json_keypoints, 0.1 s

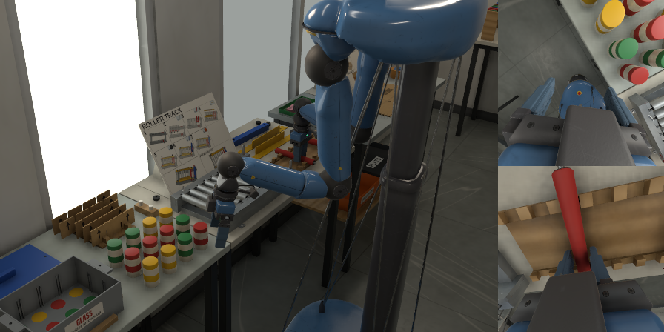R 383 -379 31, 0 0 -100, -12 -99 0, 33. L 302 401 148, 13 11 -99, 64 -77 0, 94. Base. Camera -411 1544 1081, 42 -78 -47, -88 -48 2
{"right": {"points": [383.0, -379.1, 151.3, 385.9, -352.9, 31.2, 379.7, -405.6, 31.3]}, "left": {"points": [285.9, 388.6, 266.1, 337.8, 357.5, 147.8, 265.3, 445.5, 147.8]}, "base": [0.0, 0.0, 0.000]}

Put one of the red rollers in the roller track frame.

{"right": {"points": [383.2, -379.3, 148.5, 386.2, -353.0, 28.5, 380.0, -405.7, 28.5]}, "base": [0.0, -0.1, 0.000]}
